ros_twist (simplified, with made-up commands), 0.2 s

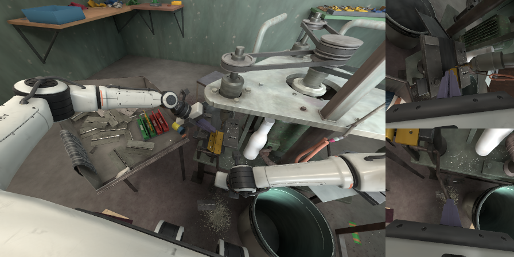R 384 -73 470, 25 -1 -97, 0 -100 1, 0. L 575 42 604, 25 -66 -71, 0 -73 68, 1. Head 15 48. Camera 146 20 1080, 65 17 -74, 26 -97 0

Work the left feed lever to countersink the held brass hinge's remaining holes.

right_twist: {linear: {x: 0.004, y: 0.000, z: -0.085}, angular: {x: 0.00, y: 0.00, z: 0.00}}
right_gripper: {position: 0.000}
left_twist: {linear: {x: 0.069, y: -0.011, z: 0.021}, angular: {x: 0.00, y: 0.00, z: 0.00}}
left_gripper: {position: 0.000}
head: {pan: 0.00, tilt: 0.00}
